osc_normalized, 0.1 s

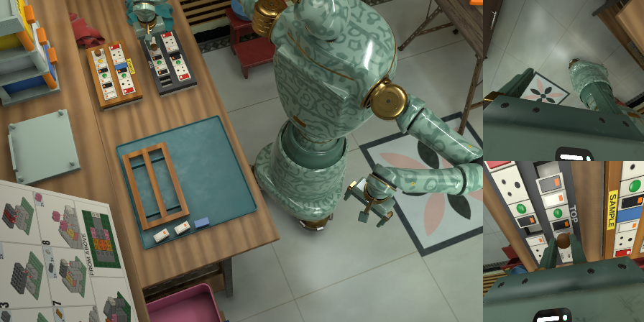R 295 -645 865, 0 0 -100, 91 -42 0, 25. L 329 379 987, 0 0 -100, 0 -100 0, 110. Base. Camera 929 443 2214, -34 -32 -89, -70 72 1

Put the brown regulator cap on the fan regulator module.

[-0.054, -0.099, -0.027, 0.000, 0.000, 0.000, 0.75, 0.000, 0.000, 0.000, 0.000, 0.000, 0.000, -1.00, 0.000, 0.000, 0.000]
